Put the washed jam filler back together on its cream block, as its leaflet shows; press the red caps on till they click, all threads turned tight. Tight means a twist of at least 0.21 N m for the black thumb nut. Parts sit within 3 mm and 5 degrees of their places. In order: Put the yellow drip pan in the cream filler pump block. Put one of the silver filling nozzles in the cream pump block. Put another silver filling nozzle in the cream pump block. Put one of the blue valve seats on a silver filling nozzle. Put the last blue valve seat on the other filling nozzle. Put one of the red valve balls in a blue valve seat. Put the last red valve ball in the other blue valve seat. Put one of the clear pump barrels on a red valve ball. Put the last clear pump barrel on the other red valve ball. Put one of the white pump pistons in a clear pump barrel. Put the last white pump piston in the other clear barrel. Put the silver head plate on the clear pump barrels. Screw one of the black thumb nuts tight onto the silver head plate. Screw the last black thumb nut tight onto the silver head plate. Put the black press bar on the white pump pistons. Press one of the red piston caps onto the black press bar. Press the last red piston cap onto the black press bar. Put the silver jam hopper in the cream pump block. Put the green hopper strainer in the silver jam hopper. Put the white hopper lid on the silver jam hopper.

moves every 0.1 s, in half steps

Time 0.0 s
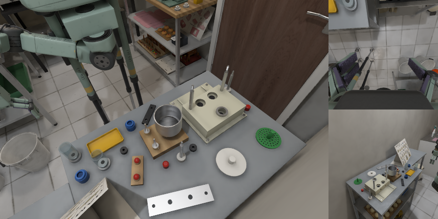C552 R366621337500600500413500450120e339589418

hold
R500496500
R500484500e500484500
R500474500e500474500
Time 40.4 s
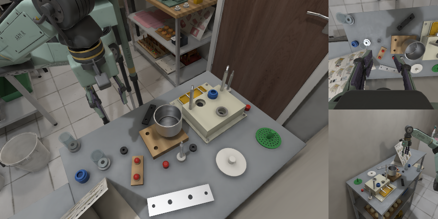C552 R456589325501600497588500548057e383572359

R397536424501510502500e448526517
R400548426501510502500e454534511
R410560432501510502500e459540507
R420578439501510502500e460538509
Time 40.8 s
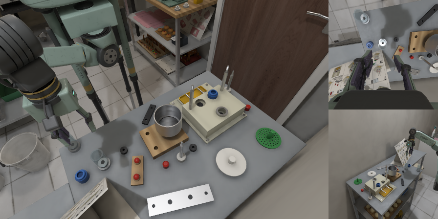C552 R435599310501600499591500541057e373579362

R430592447501508502500e460528516
R443610457501508502500e462534515
R458616469500508500500e466550507
R477608482500508500500e472554503
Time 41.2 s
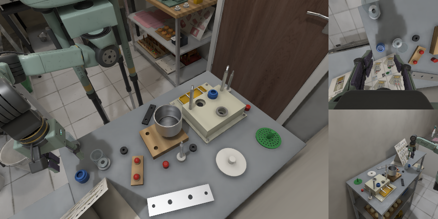C552 R423621300500600500594500535057e365587364

R489594491500506500500e480546500
R498556497498504501500
hold
hold
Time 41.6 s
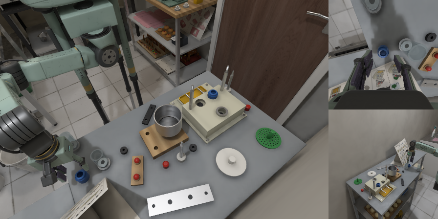C552 R421634299500600500595500532057e363594364

R500498500
hold
hold
R500500500
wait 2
R500530500
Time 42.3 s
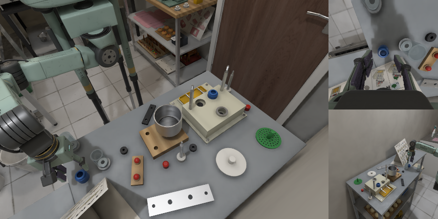C552 R421634299500600500595500532057e363594364

R500558500
R500562500e488530504
R500544500e492518503
R498522501e493508505
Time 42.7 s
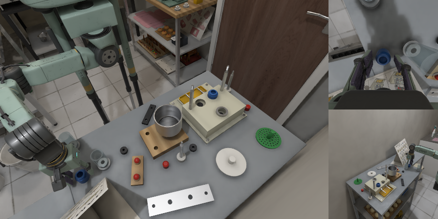C552 R421645299500600500595500532057e361599364

hold
R500500500
R500500500500500500460
R500500500500500500460
R500500500500500500460
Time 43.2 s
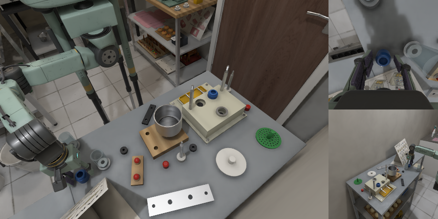C552 R421646299500600500595500532053e361599364

R500500500500500500460
R500500500500500500460
R500500500500500500461
hold
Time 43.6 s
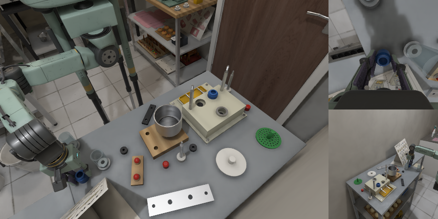C552 R421646299500600500595500532039e361599364

hold
hold
hold
R501466502
R504428502500502500500
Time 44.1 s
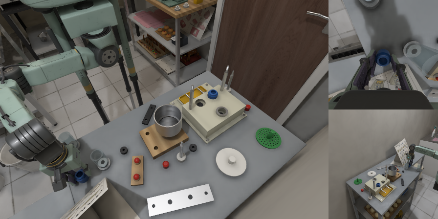C552 R421643299500600500595500532038e361599364

R513394508500504497500e519446499
R525378514502506499500e528434497
R542378524502506499500e535434494
R556386534503506498500e540438494
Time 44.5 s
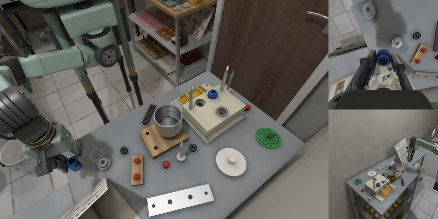C552 R426620302501600500596499528038e366586364

R570396543504508495500e543442494
R579408549504510495500e544448493
R592420557504510495500e547452491
R598432558504508495500e550454491
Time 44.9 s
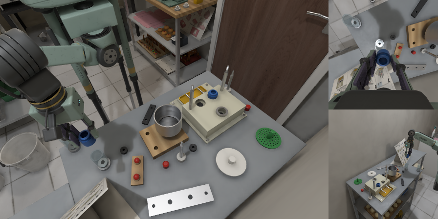C552 R443600312504600502597495522038e376575362

R603442562504510492500e553458492
R608450565504510492500e554462493
R609460567504510492500e558474485
R612466567504510492500e565490473
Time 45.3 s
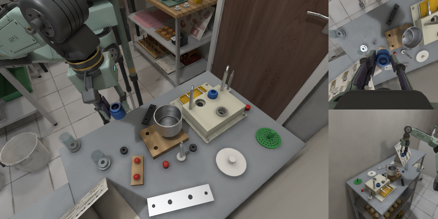C552 R465589326509600504598490515038e387567360

R612474567503512493500e570498470
R610480569504512495500e574500469
R612484570503512493500e584508467
R614488571503512493500e587504474
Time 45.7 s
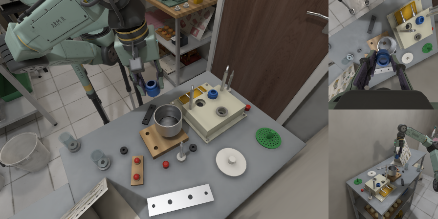C552 R489584340513599505599486506038e403566354

R616494569501514494500e595506479
R613498569502516496500e595500489
R614502571500518497500e606504493
R610508569500522500500e606500503
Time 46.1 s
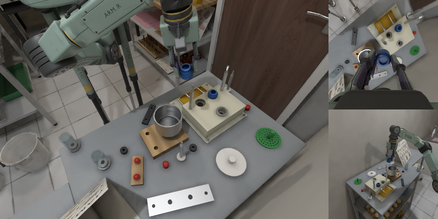C552 R513583355516599505599484495038e425567351

R601530566499530506500e605508506
R588554558497538512500e599510511
R552592534497540517500e560520501
R509616509500534517500e515530487
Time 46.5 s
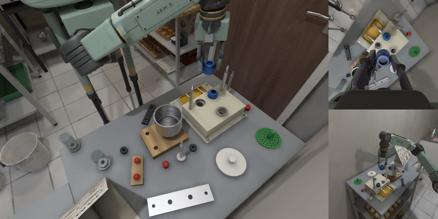C552 R531594367508600500595493471038e444569353

R485632493502526513500e490544473
R483632490501518509500e485550469
R489616495501510504500e486546473
R493596497500506503500e490538480
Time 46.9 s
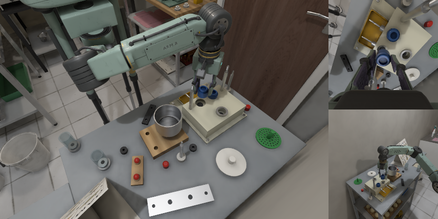C552 R529621366501600500590499457038e442578347

R496554498e495522489
R499520498500502500500e498508497
hold
hold
